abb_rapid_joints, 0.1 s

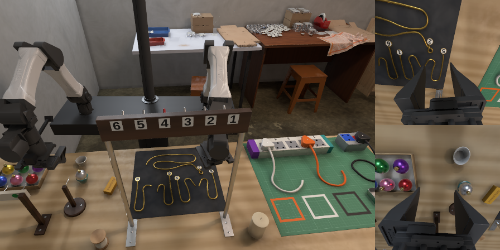R joints 0 28 91 61 90 0, 400 -300 99, -1 0 -100, -1 100 0, 75. L joints 2 26 95 61 90 20, 386 272 98, -3 0 -100, -30 95 1, 54. Camera 979 185 734, -78 1 -63, 1 100 1
T_ROB_R: MoveAbsJ [0.0,28.1,91.4,61.3,90.0,-0.4], vmax, fine, tool0;
T_ROB_R: g_MoveTo 75.0;
T_ROB_L: MoveAbsJ [2.3,25.8,95.2,60.8,90.1,19.7], vmax, fine, tool0;
T_ROB_L: g_MoveTo 54.1;

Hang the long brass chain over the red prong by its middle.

T_ROB_L: MoveAbsJ [4.1,23.5,98.8,59.3,90.1,29.9], vmax, fine, tool0;
T_ROB_L: g_MoveTo 48.1;
